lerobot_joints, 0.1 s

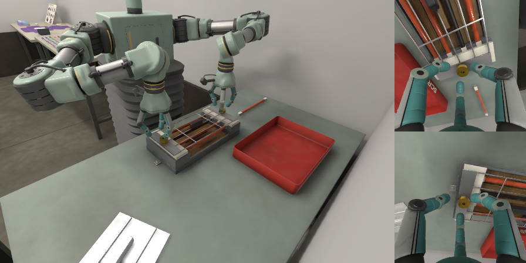R joints 81 36 -75 113 -138 128 135, 449 -153 124, -1 0 -100, 26 97 0, 46, tips 0 -31 147, 27 15 147, -27 15 147. L joints 101 39 -102 118 -115 98 -117, 430 158 120, 0 0 -100, -97 -25 0, 46, tips 0 31 146, 27 -15 147, -27 -15 147. Torso joints 342. Base. Camera 963 -407 525, -63 52 -58, 62 79 3
{"right_j1.pos": 81.2, "right_j2.pos": 36.3, "right_j3.pos": -74.6, "right_j4.pos": 113.4, "right_j5.pos": -138.2, "right_j6.pos": 127.9, "right_j7.pos": 135.0, "right_grip.pos": 32, "right_thumb_x.pos": 0.0, "right_thumb_y.pos": -30.9, "right_thumb_z.pos": 146.8, "right_index_x.pos": 26.7, "right_index_y.pos": 15.5, "right_index_z.pos": 146.8, "right_middle_x.pos": -26.7, "right_middle_y.pos": 15.5, "right_middle_z.pos": 146.8, "left_j1.pos": 100.8, "left_j2.pos": 38.5, "left_j3.pos": -101.7, "left_j4.pos": 118.0, "left_j5.pos": -115.0, "left_j6.pos": 98.1, "left_j7.pos": -117.3, "left_grip.pos": 32, "left_thumb_x.pos": 0.0, "left_thumb_y.pos": 30.9, "left_thumb_z.pos": 146.4, "left_index_x.pos": 26.7, "left_index_y.pos": -15.5, "left_index_z.pos": 146.9, "left_middle_x.pos": -26.6, "left_middle_y.pos": -15.5, "left_middle_z.pos": 146.9, "t1.pos": 341.6, "forward.pos": 0.0, "left.pos": 0.0, "turn_left.pos": 0.0}

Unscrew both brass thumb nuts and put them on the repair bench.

{"right_j1.pos": 80.4, "right_j2.pos": 35.4, "right_j3.pos": -74.3, "right_j4.pos": 112.3, "right_j5.pos": -139.0, "right_j6.pos": 127.4, "right_j7.pos": 136.4, "right_grip.pos": 32, "right_thumb_x.pos": 0.0, "right_thumb_y.pos": -30.8, "right_thumb_z.pos": 146.1, "right_index_x.pos": 26.9, "right_index_y.pos": 15.2, "right_index_z.pos": 146.1, "right_middle_x.pos": -26.9, "right_middle_y.pos": 15.1, "right_middle_z.pos": 146.1, "left_j1.pos": 101.4, "left_j2.pos": 39.4, "left_j3.pos": -103.0, "left_j4.pos": 118.5, "left_j5.pos": -114.6, "left_j6.pos": 96.9, "left_j7.pos": -125.4, "left_grip.pos": 32, "left_thumb_x.pos": 0.0, "left_thumb_y.pos": 30.8, "left_thumb_z.pos": 146.4, "left_index_x.pos": 26.4, "left_index_y.pos": -15.9, "left_index_z.pos": 147.0, "left_middle_x.pos": -26.4, "left_middle_y.pos": -15.9, "left_middle_z.pos": 147.0, "t1.pos": 341.6, "forward.pos": 0.1, "left.pos": -0.1, "turn_left.pos": 0.0}
